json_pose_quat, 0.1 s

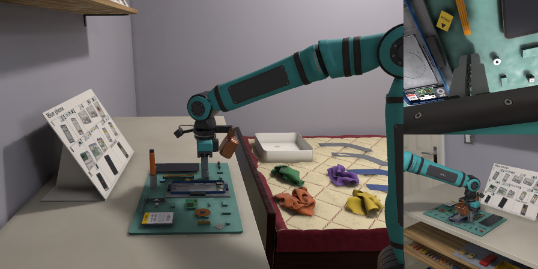R 619 -231 829, 0 -1 -100, 10 -100 1, 4. Base. Camera 538 821 1274, 8 -95 -29, -100 -8 -1
{"arm": {"position": [0.619, -0.231, 0.829], "rotation": [0.003, 0.999, 0.048, 0.000], "gripper": 0.004}, "base": [0.000, 0.000, 0.000]}

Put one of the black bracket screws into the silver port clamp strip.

{"arm": {"position": [0.616, -0.231, 0.828], "rotation": [0.003, 0.999, 0.048, -0.001], "gripper": 0.007}}
